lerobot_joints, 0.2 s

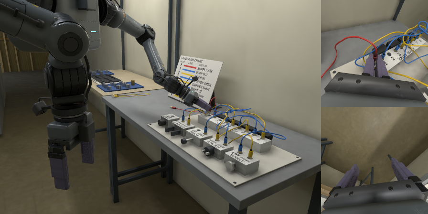R joints -34 98 8 136 -66 -14 136, 261 -383 157, 0 0 -100, 0 100 0, 94. L joints 46 69 -102 105 31 -36 -102, 517 385 90, 86 5 -50, 6 -100 0, 11. Torso joints 574. Base. Camera 549 -805 456, -21 93 -30, 97 23 1
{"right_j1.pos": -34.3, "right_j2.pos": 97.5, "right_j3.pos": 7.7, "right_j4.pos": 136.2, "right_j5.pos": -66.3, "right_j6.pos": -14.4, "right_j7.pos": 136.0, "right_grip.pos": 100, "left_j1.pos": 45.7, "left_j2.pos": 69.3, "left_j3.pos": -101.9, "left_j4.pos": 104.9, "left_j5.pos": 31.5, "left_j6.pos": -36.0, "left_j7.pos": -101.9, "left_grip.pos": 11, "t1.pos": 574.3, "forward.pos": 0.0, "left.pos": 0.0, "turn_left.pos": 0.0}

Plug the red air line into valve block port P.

{"right_j1.pos": -34.3, "right_j2.pos": 97.5, "right_j3.pos": 7.7, "right_j4.pos": 136.2, "right_j5.pos": -66.4, "right_j6.pos": -14.4, "right_j7.pos": 135.9, "right_grip.pos": 100, "left_j1.pos": 45.0, "left_j2.pos": 68.4, "left_j3.pos": -102.1, "left_j4.pos": 103.6, "left_j5.pos": 32.3, "left_j6.pos": -35.7, "left_j7.pos": -102.0, "left_grip.pos": 0, "t1.pos": 574.3, "forward.pos": 0.0, "left.pos": 0.1, "turn_left.pos": 0.0}
